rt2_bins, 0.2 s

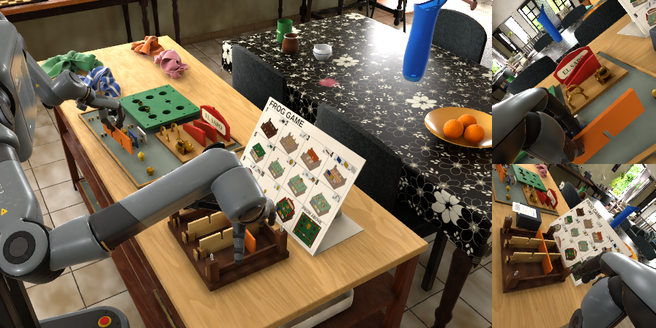R 536 -427 283, -1 1 -100, 56 83 0, 96, tips 17 -13 122, 29 106 123, 6 107 125, -18 107 121. L 307 371 125, 6 2 -100, -95 -30 -7, 1, tips 16 -38 123, 24 -55 124, 6 -54 124, -13 -42 57. Base. Camera 326 -1125 983, 23 78 -58, 96 -29 -1

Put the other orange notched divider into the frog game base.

0 128 128 128 128 128 128 0 128 128 128 128 128 128 128 128 128 128 128 128 139 102 145 128 128 127 255 128 128 128 128 128 128 128 128 128 128 128 128 128 128 128
